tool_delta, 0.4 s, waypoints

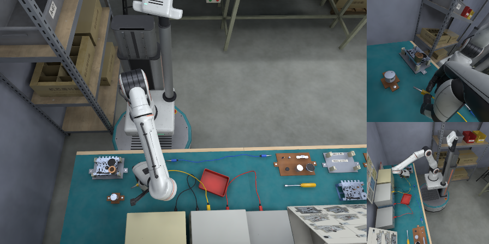R -191 1126 223, -17 97 -15, -49 5 87, 0, tips 25 51 154, 26 79 156, 9 62 98, -14 58 87, -30 57 79. Base. Camera 1164, 1 90 44, 100 -1 0

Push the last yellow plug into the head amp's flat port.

R486478490514493469500t501509497i502491496m500501498r499501498l500500498 B500500500
